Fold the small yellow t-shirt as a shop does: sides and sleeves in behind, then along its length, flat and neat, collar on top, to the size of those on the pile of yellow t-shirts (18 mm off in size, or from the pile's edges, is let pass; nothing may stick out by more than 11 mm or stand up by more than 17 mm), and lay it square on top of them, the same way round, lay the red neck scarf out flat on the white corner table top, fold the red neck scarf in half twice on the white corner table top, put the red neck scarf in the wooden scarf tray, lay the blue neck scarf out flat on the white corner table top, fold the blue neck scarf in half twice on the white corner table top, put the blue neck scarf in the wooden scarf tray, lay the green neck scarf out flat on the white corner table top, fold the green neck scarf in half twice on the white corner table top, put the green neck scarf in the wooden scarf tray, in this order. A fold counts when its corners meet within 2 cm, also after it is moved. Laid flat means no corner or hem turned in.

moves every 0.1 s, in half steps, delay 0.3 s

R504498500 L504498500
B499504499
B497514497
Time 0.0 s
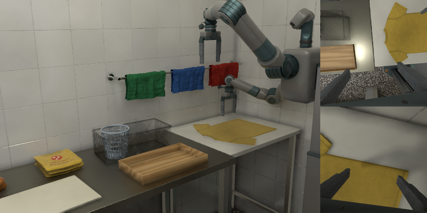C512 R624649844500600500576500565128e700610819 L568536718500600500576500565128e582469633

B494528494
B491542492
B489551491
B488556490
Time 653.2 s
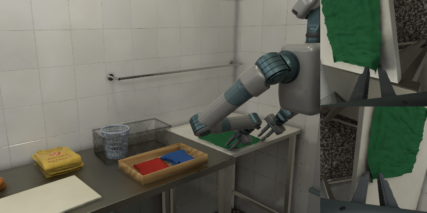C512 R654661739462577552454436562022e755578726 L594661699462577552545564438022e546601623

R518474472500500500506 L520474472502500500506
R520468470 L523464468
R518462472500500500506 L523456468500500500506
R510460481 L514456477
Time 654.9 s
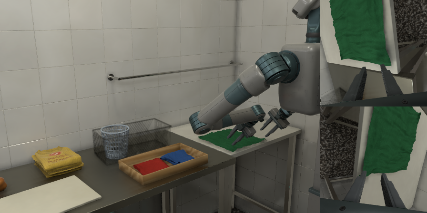C512 R658651734462577552454436562040e760574726 L597649696462577551545564438035e545599626

L443492587489500489500
L445494587489500489497
L445496587489500489500
L445500587487500489496e497458540
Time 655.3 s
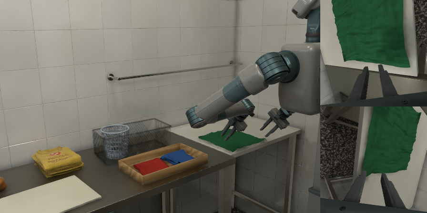C512 R658651734462577551454436562040e760573725 L589648709466582545548557433027e542592630

L445506585487500489500
L443512585487500491497
L445520583489500491500
L447526583489500491500
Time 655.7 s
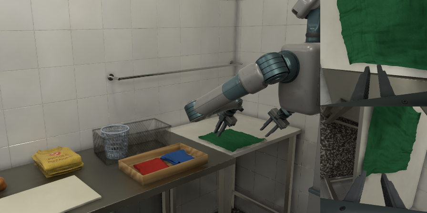C512 R658651734462577551454436562040e760574725 L580648723471587539552549430020e541586635

L450530576489500491500
L456530568491500491497
L464526553491500493500
L471522543
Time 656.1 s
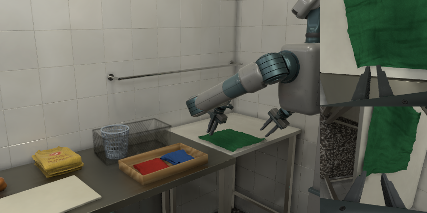C512 R658651734462577551454436562040e760574725 L571652738476591532554540426017e543581642

R500498496 L473522538
L469524541
L469522539500500500500
L471518535
